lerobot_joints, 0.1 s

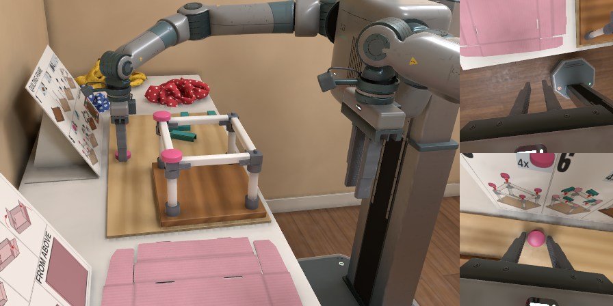R joints 86 22 -100 69 -90 78 -131, 727 -144 24, 0 0 -100, -2 -100 0, 55. L joints 85 95 -66 141 105 -101 46, 313 449 221, 0 0 -100, -2 -100 0, 31. Torso joints 697. Base. Camera 714 1100 640, -21 -87 -45, -97 22 4
{"right_j1.pos": 85.6, "right_j2.pos": 21.5, "right_j3.pos": -99.7, "right_j4.pos": 69.1, "right_j5.pos": -90.1, "right_j6.pos": 77.9, "right_j7.pos": -130.9, "right_grip.pos": 43, "left_j1.pos": 84.9, "left_j2.pos": 95.0, "left_j3.pos": -66.1, "left_j4.pos": 141.0, "left_j5.pos": 104.9, "left_j6.pos": -101.2, "left_j7.pos": 46.4, "left_grip.pos": 24, "t1.pos": 697.3, "forward.pos": 0.0, "left.pos": 0.0, "turn_left.pos": 0.0}

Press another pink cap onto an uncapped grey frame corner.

{"right_j1.pos": 85.4, "right_j2.pos": 21.8, "right_j3.pos": -99.5, "right_j4.pos": 69.2, "right_j5.pos": -90.0, "right_j6.pos": 77.6, "right_j7.pos": -131.1, "right_grip.pos": 12, "left_j1.pos": 84.9, "left_j2.pos": 95.0, "left_j3.pos": -66.1, "left_j4.pos": 141.0, "left_j5.pos": 104.9, "left_j6.pos": -101.2, "left_j7.pos": 46.4, "left_grip.pos": 24, "t1.pos": 697.3, "forward.pos": 0.1, "left.pos": 0.0, "turn_left.pos": 0.0}
